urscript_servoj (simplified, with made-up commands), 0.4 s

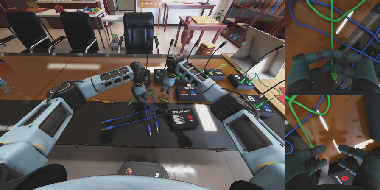R joints 69 17 -63 61 62 -97 61, 586 -130 42, 0 0 -100, 91 -41 0, 24, tips 19 -20 109, 19 20 109, -19 20 109, -19 -20 109. L joints 73 19 -79 79 73 -92 96, 515 55 32, 0 0 -100, -80 -61 0, 0, tips 19 6 109, 19 -7 109, -19 -8 109, -19 7 109. Torso joints 592. Base. Head 4 50. Camera 132 5 528, 64 5 -77, 7 -100 0
right: servoj([1.2111, 0.2989, -1.0967, 1.0617, 1.0902, -1.6977, 1.0695])
right: rq_move(199)
right: set_thumb([0.019, -0.020, 0.109])
right: set_index([0.019, 0.020, 0.109])
right: set_middle([-0.019, 0.020, 0.109])
right: set_ring([-0.019, -0.020, 0.109])
left: servoj([1.2805, 0.3316, -1.3767, 1.3838, 1.2763, -1.6129, 1.6708])
left: rq_move(255)
left: set_thumb([0.019, 0.006, 0.109])
left: set_index([0.019, -0.007, 0.109])
left: set_middle([-0.019, -0.008, 0.109])
left: set_ring([-0.019, 0.007, 0.109])
set_torso([0.592])
set_base([0.000, 0.000, 0.0000])
set_head([0.0701, 0.8733])

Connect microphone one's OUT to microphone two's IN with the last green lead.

right: servoj([1.1791, 0.2944, -1.0971, 1.2789, 1.0998, -1.7746, 1.2657])
right: rq_move(198)
right: set_thumb([0.019, -0.021, 0.109])
left: servoj([1.2303, 0.4243, -1.3294, 1.5949, 1.2555, -1.6718, 2.2311])
left: set_thumb([0.019, 0.000, 0.104])
left: set_index([0.019, 0.004, 0.101])
left: set_middle([-0.019, 0.003, 0.100])
left: set_ring([-0.019, -0.004, 0.100])
set_base([0.000, 0.000, -0.0001])
set_head([0.0730, 0.8732])
